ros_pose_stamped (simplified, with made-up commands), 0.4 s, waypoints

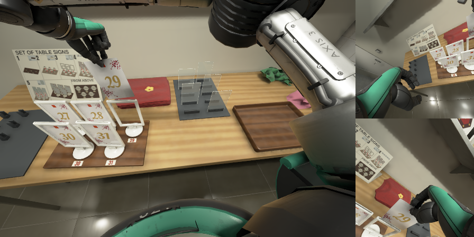R 519 90 374, 19 -15 -97, 95 -23 22, 0, tips 15 43 123, 24 51 125, 6 52 124, -10 43 56, -22 42 51. L 243 472 452, -2 0 -100, -98 -21 2, 22, tips 15 -28 124, 24 -65 125, 6 -65 125, -10 -40 66, -21 -39 60. Base. Head -17 48. Camera 89 -23 559, 62 -19 -76, -29 -96 1
right_pose: {position: {x: 0.5194, y: 0.0905, z: 0.3739}, orientation: {x: 0.785, y: 0.607, z: 0.028, w: 0.119}}
right_gripper: {position: 0.0000}
right_thumb: {thumb_x: 0.0152, thumb_y: 0.0430, thumb_z: 0.1232}
right_index: {index_x: 0.0242, index_y: 0.0512, index_z: 0.1255}
right_middle: {middle_x: 0.0060, middle_y: 0.0523, middle_z: 0.1242}
right_ring: {ring_x: -0.0102, ring_y: 0.0427, ring_z: 0.0561}
right_little: {little_x: -0.0218, little_y: 0.0419, little_z: 0.0506}
left_pose: {position: {x: 0.2430, y: 0.4721, z: 0.4521}, orientation: {x: 0.777, y: -0.630, z: -0.007, w: 0.006}}
left_gripper: {position: 0.0218}
left_thumb: {thumb_x: 0.0147, thumb_y: -0.0284, thumb_z: 0.1245}
left_index: {index_x: 0.0240, index_y: -0.0654, index_z: 0.1253}
left_middle: {middle_x: 0.0063, middle_y: -0.0651, middle_z: 0.1253}
left_ring: {ring_x: -0.0100, ring_y: -0.0401, ring_z: 0.0660}
left_little: {little_x: -0.0213, little_y: -0.0391, little_z: 0.0595}
base: {forward: 0.0000, left: 0.0000, turn_left: 0.000}
head: {pan: -0.292, tilt: 0.838}

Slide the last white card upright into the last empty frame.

right_pose: {position: {x: 0.5206, y: 0.0905, z: 0.3673}, orientation: {x: 0.785, y: 0.607, z: 0.028, w: 0.119}}
right_thumb: {thumb_x: 0.0217, thumb_y: 0.0829, thumb_z: 0.0968}
right_index: {index_x: 0.0161, index_y: 0.0252, index_z: 0.1104}
right_middle: {middle_x: 0.0039, middle_y: 0.0333, middle_z: 0.1121}
right_ring: {ring_x: -0.0106, ring_y: 0.0422, ring_z: 0.0559}
right_little: {little_x: -0.0214, little_y: 0.0419, little_z: 0.0504}
left_gripper: {position: 0.0221}
left_thumb: {thumb_x: 0.0148, thumb_y: -0.0282, thumb_z: 0.1245}
left_index: {index_x: 0.0242, index_y: -0.0655, index_z: 0.1255}
left_middle: {middle_x: 0.0062, middle_y: -0.0651, middle_z: 0.1252}
left_ring: {ring_x: -0.0101, ring_y: -0.0407, ring_z: 0.0654}
left_little: {little_x: -0.0211, little_y: -0.0392, little_z: 0.0596}
base: {forward: 0.0000, left: -0.0002, turn_left: 0.000}
